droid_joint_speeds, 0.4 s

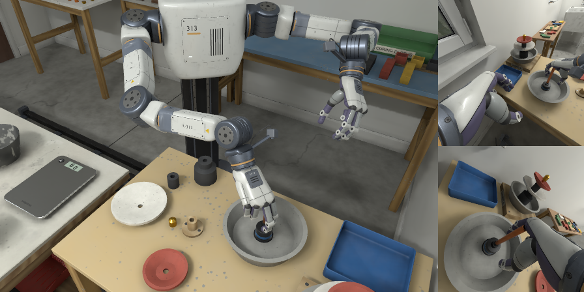R joints 70 4 -61 59 38 -67 31, 723 36 103, 3 0 -100, 95 31 3, 62, tips 15 5 125, 26 81 126, 7 85 126, -10 40 61, -22 40 55. L joints 76 69 -65 110 76 -59 63, 580 262 243, 9 -49 -87, -98 -18 0, 60, tips 15 -10 124, 23 -84 126, 6 -84 125, -10 -40 66, -21 -38 60. Torso joints 634. Base. Camera 1250 -162 782, -76 14 -63, 18 98 0

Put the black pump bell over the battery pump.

[-0.35, 0.62, 0.17, 1.15, 0.12, -0.26, 0.47, 0.17, 0.000, 0.002, 0.000, -0.006, 0.012, -0.001, 0.000, 0.002, -0.001, 0.001, 0.000, 0.004, 0.000, 0.000, 0.003, 0.00, 0.00, 0.00, 0.00, 0.01, 0.00, -0.01, 0.38, 0.000, 0.000, 0.000, 0.000, 0.000, 0.000, 0.000, 0.000, 0.000, 0.000, 0.000, 0.000, 0.000, 0.000, 0.000, -0.001, 0.000, 0.000, 0.000]
